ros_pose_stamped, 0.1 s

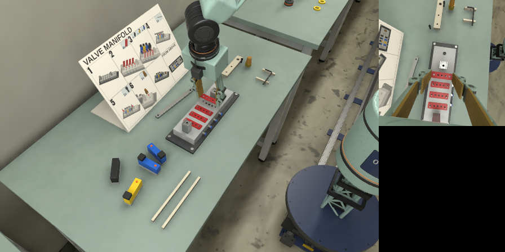R 301 -640 971, -21 1 -98, 0 100 0, 71. Camera 969 -280 1733, -52 -35 -78, -56 83 0
pose: {position: {x: 0.3011, y: -0.6402, z: 0.9710}, orientation: {x: -0.002, y: -0.995, z: -0.002, w: 0.105}}
gripper: {position: 0.0712}

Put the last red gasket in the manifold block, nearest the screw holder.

pose: {position: {x: 0.3018, y: -0.6392, z: 0.9636}, orientation: {x: 0.000, y: -0.994, z: 0.002, w: 0.107}}
gripper: {position: 0.0655}
